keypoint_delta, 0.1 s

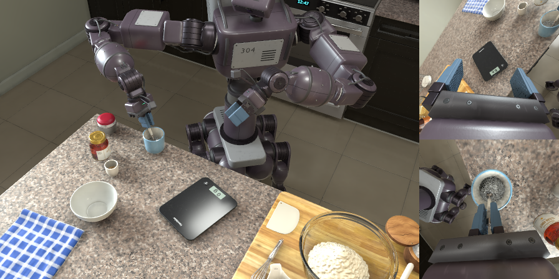R -215 1026 1145, 29 93 -24, -63 0 -78, 9. L 86 853 985, -73 55 -41, -7 54 84, 94. Camera 2044, 1 70 72, 100 -1 0

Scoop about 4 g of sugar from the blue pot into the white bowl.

R500507499502494486514495501 L500500500
